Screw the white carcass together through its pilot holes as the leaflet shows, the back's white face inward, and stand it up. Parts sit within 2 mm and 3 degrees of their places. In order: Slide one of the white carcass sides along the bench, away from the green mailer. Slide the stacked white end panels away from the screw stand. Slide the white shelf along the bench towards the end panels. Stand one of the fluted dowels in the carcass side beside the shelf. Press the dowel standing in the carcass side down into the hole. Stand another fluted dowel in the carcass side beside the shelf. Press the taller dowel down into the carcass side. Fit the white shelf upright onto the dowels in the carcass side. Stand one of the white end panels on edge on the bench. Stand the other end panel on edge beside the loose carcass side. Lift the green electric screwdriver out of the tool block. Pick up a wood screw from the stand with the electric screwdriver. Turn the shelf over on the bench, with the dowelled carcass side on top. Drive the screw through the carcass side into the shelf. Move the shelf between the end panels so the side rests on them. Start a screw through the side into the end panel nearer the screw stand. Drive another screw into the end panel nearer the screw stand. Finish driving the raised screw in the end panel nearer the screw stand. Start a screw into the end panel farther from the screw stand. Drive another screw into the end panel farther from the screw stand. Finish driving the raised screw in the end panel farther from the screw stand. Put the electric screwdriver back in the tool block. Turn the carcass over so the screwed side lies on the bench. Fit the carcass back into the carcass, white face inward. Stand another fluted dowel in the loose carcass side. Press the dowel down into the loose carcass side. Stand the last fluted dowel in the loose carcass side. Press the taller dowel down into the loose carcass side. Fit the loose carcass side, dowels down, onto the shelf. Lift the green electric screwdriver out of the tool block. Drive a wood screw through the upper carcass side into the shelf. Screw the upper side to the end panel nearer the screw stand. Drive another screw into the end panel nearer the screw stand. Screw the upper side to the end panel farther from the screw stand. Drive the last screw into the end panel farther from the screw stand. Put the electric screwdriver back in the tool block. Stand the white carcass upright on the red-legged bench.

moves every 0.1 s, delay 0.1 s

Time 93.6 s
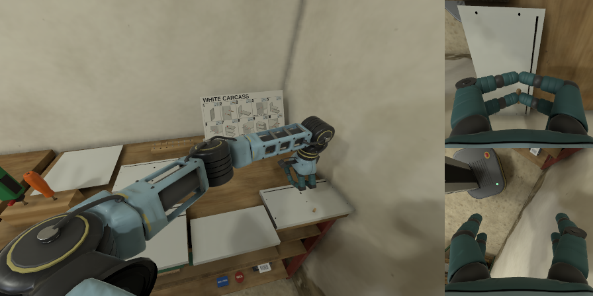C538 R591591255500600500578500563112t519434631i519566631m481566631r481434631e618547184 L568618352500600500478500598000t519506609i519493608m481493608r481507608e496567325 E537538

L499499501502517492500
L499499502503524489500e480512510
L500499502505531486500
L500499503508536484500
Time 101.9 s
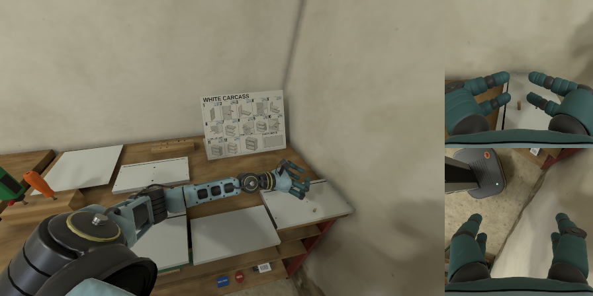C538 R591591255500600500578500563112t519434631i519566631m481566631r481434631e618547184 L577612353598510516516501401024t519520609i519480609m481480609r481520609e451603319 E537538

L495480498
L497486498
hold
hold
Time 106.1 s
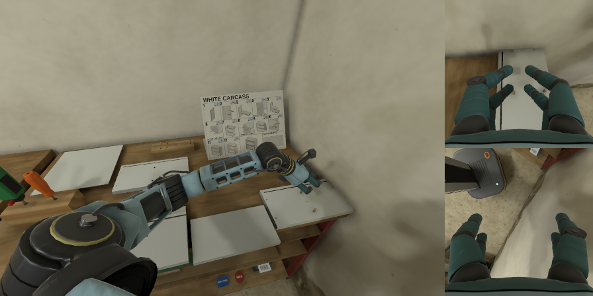C538 R591591255500600500578500563112t519434631i519566631m481566631r481434631e618547184 L580614350578562510513501401017t519517631i519483631m481483631r481517631e464596325 E537538

L502503498498500509500
L502503498499501509500
L502503498499501508500
L501502498499501508500
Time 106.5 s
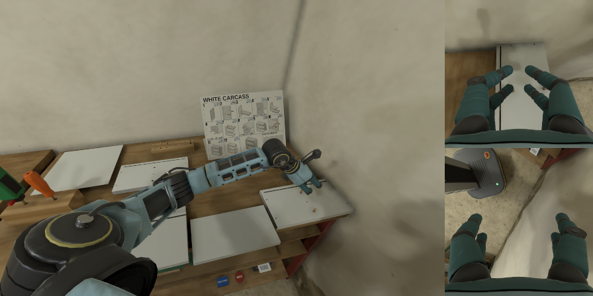C538 R591591255500600500578500563112t519434631i519566631m481566631r481434631e618547184 L581615350571570509513500401017t519517631i519483631m481483631r481517631e469594326 E537538

L501502498499500507500
L500502499499500506500
hold
L500501499500500503500
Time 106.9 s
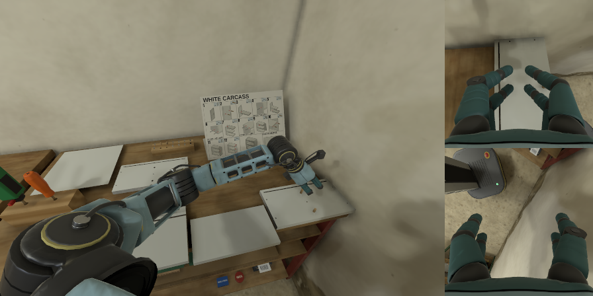C538 R591591255500600500578500563112t519434631i519566631m481566631r481434631e618547184 L581616350566575508512500401017t519517631i519483631m481483631r481517631e472592326 E537538

L500500500500500502500
hold
hold
L499500499
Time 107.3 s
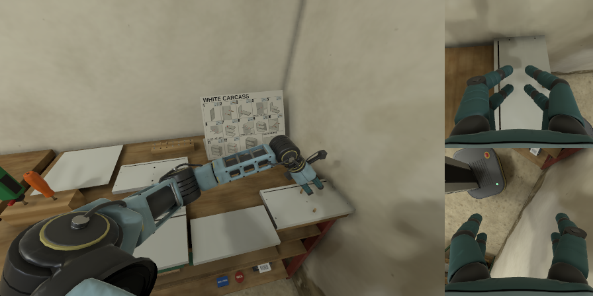C538 R591591255500600500578500563112t519434631i519566631m481566631r481434631e618547184 L581616350564576508512500401017t519517631i519483631m481483631r481517631e473591327 E537538

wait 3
L498503500
L498507500
L498512500
L498514500500501501500
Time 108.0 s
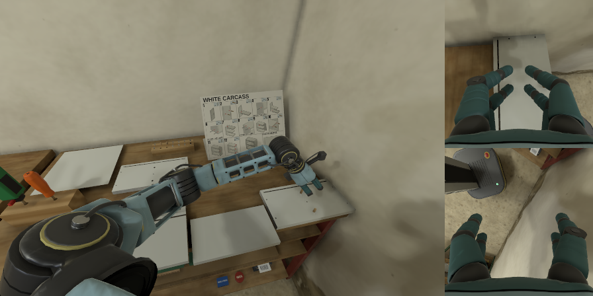C538 R591591255500600500578500563112t519434631i519566631m481566631r481434631e618547184 L581618350564576508512500401017t519517631i519483631m481483631r481517631e473591326 E537538

L498514500
L499514500
L499513499
L499513499
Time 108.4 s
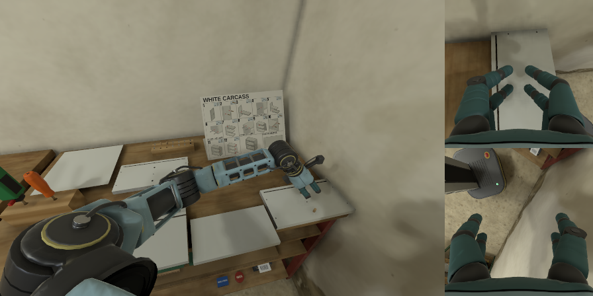C538 R591591255500600500578500563112t519434631i519566631m481566631r481434631e618547184 L581622350564577507511500401017t519517631i519483631m481483631r481517631e473592326 E537538

L499515499500500500500
L499516499m500501500
L499515499
Lm500501501
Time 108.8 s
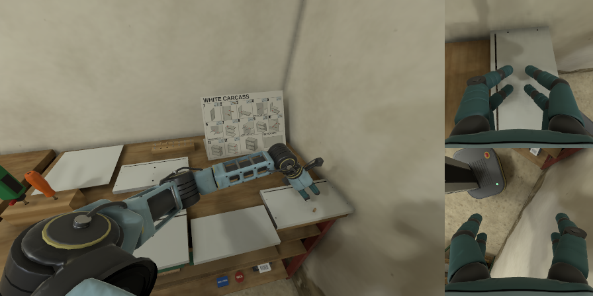C538 R591591255500600500578500563112t519434631i519566631m481566631r481434631e618547185 L582624351564576508511502401017t519517631i519483631m481483630r481517631e474593326 E537538

hold
L498511499
Lm500501502
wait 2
R496505505501500503500t500513500i500488500m500488500r500512500 L499507499m500501502
R493512510502501507500 L499503499
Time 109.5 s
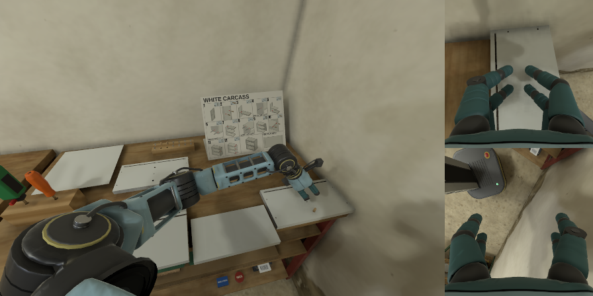C538 R592591256500600500578500563112t519434631i519566631m481566631r481434631e619547185 L582624351564576509511502401017t519517631i519483631m481483630r481517631e474593326 E537538

R488521516503503513500t500512500i500489500m500489500r500511500 L499497499m500501502
R483529521504505518500t500512499i500490499m500490499r500510499 L499491499m500501502
R478536526505510523500t500512500i500489500m500489500r500511500 L499485499
R474541528506515526500t500512500i500489500m500489500r500511500 L499482499
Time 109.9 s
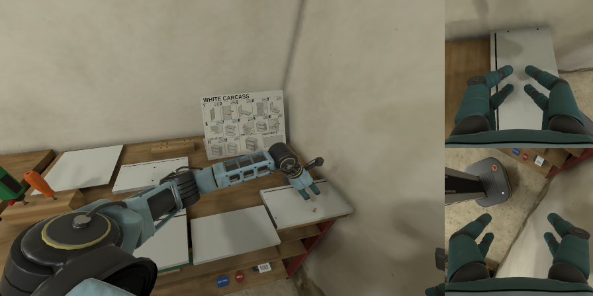C538 R587598260486599503579509561084t519452631i519551631m481551631r481449631e619549185 L581623350563577508511501401017t519517631i519483631m481483632r481517631e473593326 E537538

R472543529505521529500t500513500i500488500m500488500r500512500 L498483499m500500499
R471543529504525530500t500512500i500489500m500489500r500511500 L498487499
R470541528503528530500t500512500i500489500m500489500r500511500 L499492499
R470539526502529529500t500505500i500488500m500488500r500512500 Lm500499499
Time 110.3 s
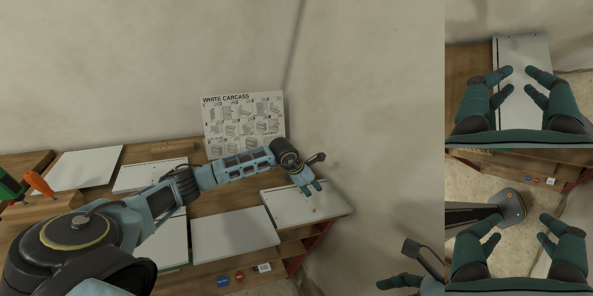C538 R578611269459590513584531544056t519467631i519539631m481538631r481461631e619555188 L581618350564577507511500401017t519517631i519483631m481484632r481517631e473591327 E537538

R470536523501530528500t500505500i500489500m500489500r500511500e499520502
R470533521500531527500t500505499i500493499m500493499r500507499e499518501 Le502503497
R469530519500532527500t500518495i500477493m500477493r500523493
R469528518500532527500t500505499i500490498m500490498r500510498
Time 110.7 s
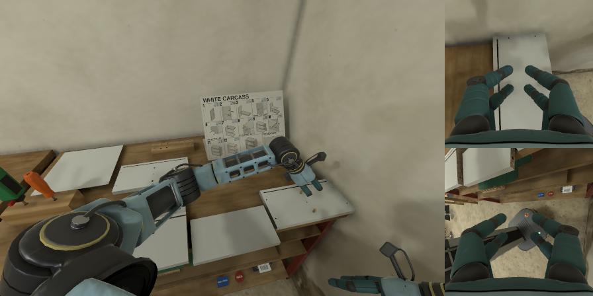C538 R569622277441575530581556518037t519474630i519527631m481527631r481473631e619562189 L581618350564577507511500401017t519517631i519483631m481483631r481517631e473591326 E537538

R468524516501532526500t500497502i500501501m500502501r500498501 L499499500
R467522514501532526500t500491503i500509503r500491503
R465519512503533526500
R463516510504533526500
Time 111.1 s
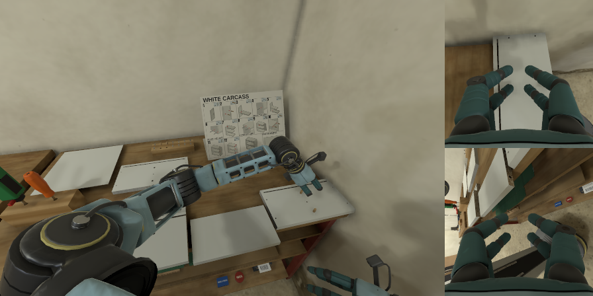C538 R559629283436557551564577494032t519475631i519523631m481524631r481476631e618568189 L581618350563577507511500401017t519517631i519483631m481483631r481517631e474592326 E537538

R461514508507532526500
R458511507509531525500
R456508506511530525500e463572477
R455505505513530524500e450577473
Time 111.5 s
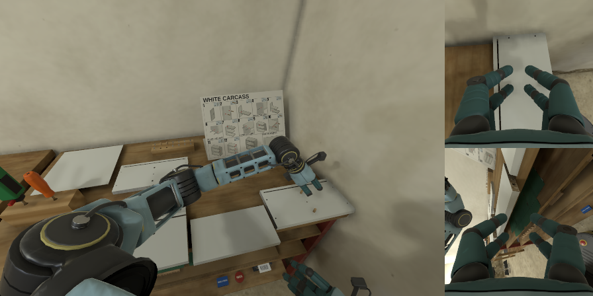C538 R547633287443536574536592483035t519474631i519525631m481526631r481475631e615579187 L581618350563577507511500401017t519517631i519483631m481483631r481517631e474592326 E537538

R452501503514528522500e443573477
R451498502515526519500
R450494501513522515500
R452492501511518511500
